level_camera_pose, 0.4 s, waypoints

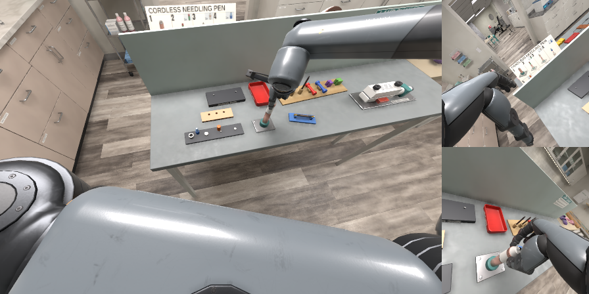R 198 408 411, 2 100 0, 53 -1 85, 10, tips 17 27 124, 25 64 125, 6 45 63, -14 43 56. L -278 100 441, 0 100 0, 9 0 -100, 96, tips 17 13 122, 29 -106 123, 6 -107 125, -18 -107 121. Base. Head 10 62. Camera 552, 0 88 47, 100 0 0
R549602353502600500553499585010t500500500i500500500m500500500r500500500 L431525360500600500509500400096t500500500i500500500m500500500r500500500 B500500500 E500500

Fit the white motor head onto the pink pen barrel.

R549602352501600498599499515000t502513497i499487496m500500501 L430525361501600500509500400096 E500499
